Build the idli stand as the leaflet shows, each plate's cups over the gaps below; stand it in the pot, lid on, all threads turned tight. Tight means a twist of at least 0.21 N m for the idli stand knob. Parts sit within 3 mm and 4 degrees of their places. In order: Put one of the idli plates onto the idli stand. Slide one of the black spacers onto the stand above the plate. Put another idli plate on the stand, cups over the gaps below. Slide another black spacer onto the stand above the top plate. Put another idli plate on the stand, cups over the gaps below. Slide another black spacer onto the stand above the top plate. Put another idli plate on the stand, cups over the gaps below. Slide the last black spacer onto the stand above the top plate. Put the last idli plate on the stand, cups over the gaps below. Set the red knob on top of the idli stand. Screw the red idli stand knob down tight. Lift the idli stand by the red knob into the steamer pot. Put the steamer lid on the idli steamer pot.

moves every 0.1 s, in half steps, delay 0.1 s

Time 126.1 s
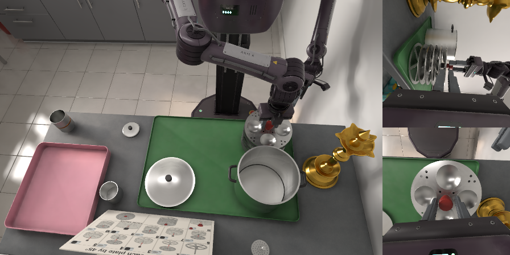C562 R559713362500600500600500501040e491625383 L587717388446500416500400500008e630652497

R498496504500432500500e513462500
R498496501500402500500
R498498501500394500500e511462501
R498498501500394500500
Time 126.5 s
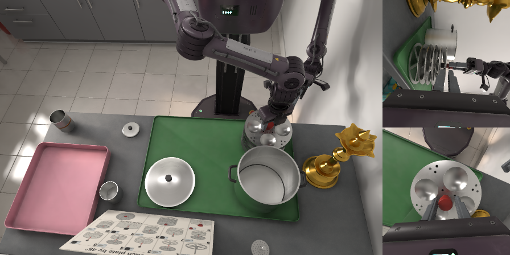C562 R558713362499600500590500544040e493619383 L587717388446500416500400500008e630652497

R497498502500392500500
R497498502500392500500
R497498502500392500500
R497498502502392499500e509478505
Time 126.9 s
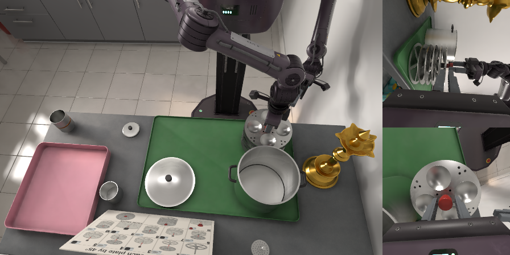C562 R558713362499600500529500596040e495612384 L587717388446500416500400500008e630652497

R500498503502394499500e504494502
R498498501499394498500e503504500
R498498501499392498500e500502500
R497496502500392500500e500500500
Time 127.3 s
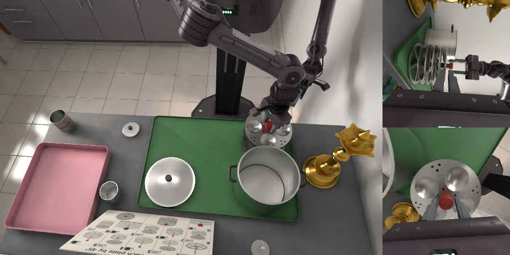C562 R558713362500600500450500586040e496609385 L587717388446500416500400500008e630652497

R498496504500392500500e503502500
R500498503500394500500e503502500
R498500501499394498500e503502500
R498498501499392498500e504496502
